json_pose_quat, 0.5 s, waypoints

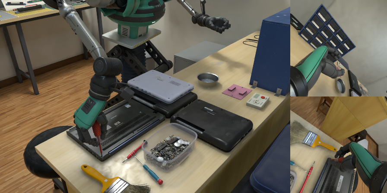R 317 -672 86, -1 23 -97, -29 -93 -22, 10, tips 15 32 124, 24 58 125, 6 56 125, -10 44 56, -22 42 50. L 363 212 207, 37 -93 -2, -93 -36 -3, 42, tips 15 -18 124, 23 -75 126, 6 -75 125, -10 -40 66, -21 -39 60. Base. Camera 765 -1092 584, -47 72 -51, 84 54 -2
{"right": {"position": [0.317, -0.672, 0.086], "rotation": [0.113, -0.982, 0.148, 0.020], "gripper": 0.010, "thumb": [0.015, 0.032, 0.124], "index": [0.024, 0.058, 0.125], "middle": [0.006, 0.056, 0.125], "ring": [-0.010, 0.044, 0.056], "little": [-0.022, 0.042, 0.050]}, "left": {"position": [0.363, 0.212, 0.207], "rotation": [0.385, 0.584, -0.412, 0.585], "gripper": 0.042, "thumb": [0.015, -0.018, 0.124], "index": [0.023, -0.075, 0.126], "middle": [0.006, -0.075, 0.125], "ring": [-0.010, -0.040, 0.066], "little": [-0.021, -0.039, 0.060]}, "base": [0.000, 0.000, 0.000]}

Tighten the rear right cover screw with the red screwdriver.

{"right": {"position": [0.317, -0.670, 0.083], "rotation": [0.115, -0.930, 0.348, 0.000], "gripper": 0.001, "thumb": [0.017, 0.050, 0.118], "index": [0.022, 0.049, 0.122], "middle": [0.006, 0.051, 0.122], "little": [-0.021, 0.042, 0.050]}, "left": {"position": [0.363, 0.211, 0.207], "thumb": [0.015, -0.018, 0.125], "ring": [-0.010, -0.041, 0.066]}}
